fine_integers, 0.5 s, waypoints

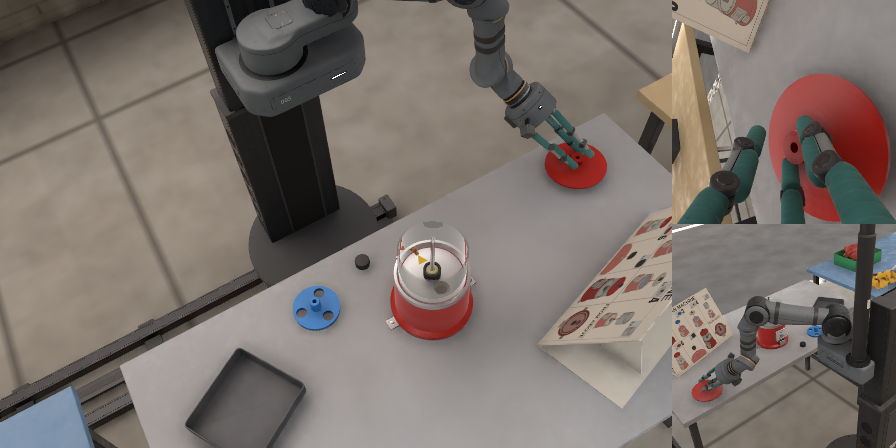R 501 532 51, 67 41 -61, 19 -90 -39, 35. Base. Camera 1151 -306 1305, -52 18 -83, 47 87 -11
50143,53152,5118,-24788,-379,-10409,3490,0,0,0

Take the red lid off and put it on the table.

50167,53126,4656,-24793,-370,-10406,4712,-2,3,1
